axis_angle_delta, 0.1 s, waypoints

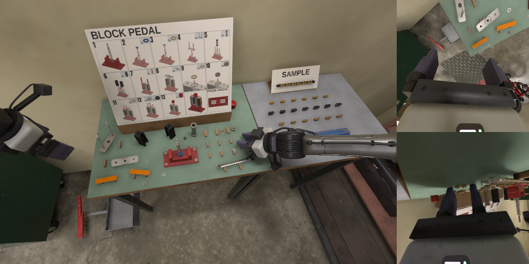R 492 -220 22, 50 50 -71, -71 70 0, 30. L 477 332 201, 13 -11 -99, -65 -76 0, 94. Base. Head -8 60. Camera 226 -10 601, 49 -7 -87, -14 -99 0

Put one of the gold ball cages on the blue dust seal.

right position: 0.0 0.0 0.0; rotation: 0.26 0.79 0.56 0.2; gripper: 2.7
left rotation: -0.79 -0.10 0.61 0.4
base: 0.0 0.0 0.1
